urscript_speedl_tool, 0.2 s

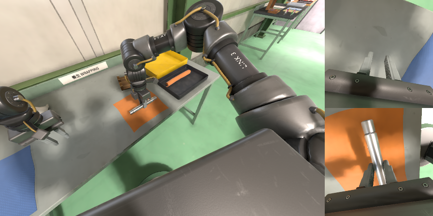R -108 467 394, 0 100 0, 66 0 -76, 24. L -399 407 167, 0 100 0, -69 0 -72, 30. Base. Head -22 52. Camera 524, 0 79 62, 100 0 0

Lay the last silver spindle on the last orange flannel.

speedl(in_tool([-0.013, -0.010, 0.001, 0.00, 0.00, -0.02]), a=5) # right
rq_move(255) # right
speedl(in_tool([0.001, 0.015, 0.001, 0.00, 0.00, -0.03]), a=5) # left
rq_move(185) # left
set_base([0.000, 0.000, 0.00])
set_head([0.00, 0.00])
